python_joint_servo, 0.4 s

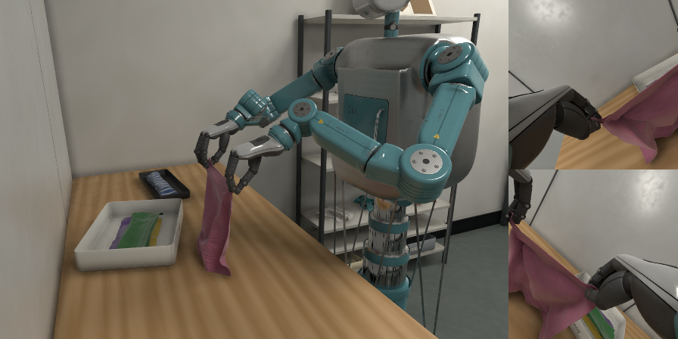R joints 54 34 -59 112 17 -70 59, 555 -106 236, 30 12 -95, 94 12 31, 0, tips 17 45 121, 21 56 124, 4 54 123. L joints 49 28 -54 112 7 -83 63, 553 116 236, 32 -6 -95, -95 -9 -31, 0, tips 13 -46 122, 21 -57 126, 4 -50 123. Torso joints 367. Base. Camera 832 919 532, -36 -89 -29, -93 38 -2
right.servo_j([0.941, 0.600, -1.027, 1.948, 0.298, -1.230, 1.035])
right.gripper.move(0.000)
right.move_thumb(0.017, 0.045, 0.121)
right.move_index(0.021, 0.056, 0.124)
right.move_middle(0.004, 0.054, 0.123)
left.servo_j([0.852, 0.489, -0.934, 1.960, 0.116, -1.453, 1.106])
left.gripper.move(0.000)
left.move_thumb(0.013, -0.046, 0.122)
left.move_index(0.021, -0.057, 0.126)
left.move_middle(0.004, -0.050, 0.123)
torso.move(0.367)
base.move(0.000, 0.000, 0.000)

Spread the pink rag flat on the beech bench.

right.servo_j([0.803, 0.646, -1.062, 2.070, 0.128, -1.235, 1.115])
right.move_thumb(0.018, 0.062, 0.113)
right.move_index(0.020, 0.041, 0.118)
right.move_middle(0.004, 0.050, 0.122)
left.servo_j([0.722, 0.530, -0.993, 2.068, -0.041, -1.456, 1.176])
left.move_thumb(0.018, -0.065, 0.113)
left.move_index(0.020, -0.038, 0.118)
left.move_middle(0.004, -0.047, 0.121)
